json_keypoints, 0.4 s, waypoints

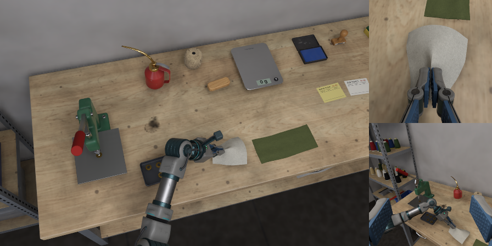R 320 -77 1508, 50 86 -7, 86 -51 -8, 96. L 603 218 953, 32 -66 -68, -90 -43 -1, 2. Base. Camera 159 356 2043, 44 0 -90, 10 -99 5
{"right": {"points": [259.5, -180.0, 1516.2, 270.4, -47.2, 1512.2, 369.7, -106.3, 1503.0]}, "left": {"points": [563.7, 297.2, 1034.2, 592.7, 213.2, 952.8, 612.4, 222.6, 953.1]}, "base": [0.0, 0.0, 0.000]}

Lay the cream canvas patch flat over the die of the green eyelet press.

{"right": {"points": [258.7, -179.9, 1516.5, 269.7, -47.2, 1512.3, 369.0, -106.3, 1503.1]}, "left": {"points": [538.2, 326.2, 1089.9, 574.8, 243.3, 1010.6, 592.4, 253.5, 1010.6]}, "base": [0.1, -0.2, 0.000]}
